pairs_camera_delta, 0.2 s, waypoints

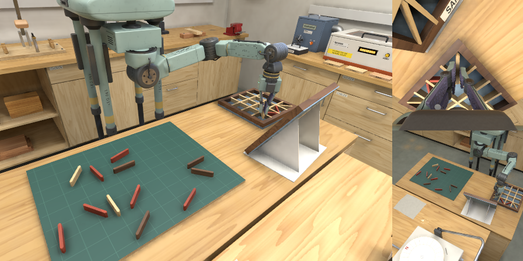R 297 -95 1044, -4 84 55, -99 -8 6, 7. Base. Camera 548, 4 -84 -55

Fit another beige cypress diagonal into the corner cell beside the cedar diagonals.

position x=-1 y=+3 z=+2 grip=-7 | base forward=+0 left=+0 turn_left=+0.0
